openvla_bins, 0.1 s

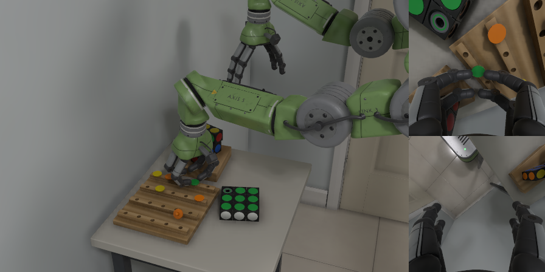R 144 -173 1345, 2 85 52, -87 27 -40, 126, tips 18 -74 147, 18 74 147, -18 74 147, -18 -74 147. L -33 104 1198, -5 79 61, -85 29 -44, 17, tips 18 18 131, 18 -15 130, -18 -11 128, -18 10 128. Base. Camera 1518, -2 -85 -52

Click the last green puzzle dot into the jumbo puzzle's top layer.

128 128 128 128 128 128 255 128 128 128 128 128 128 128 128 128 128 128 128 128 119 122 128 128 128 4 128 128 128 128 128 128 128 128 128 128 128 128 128 128 128
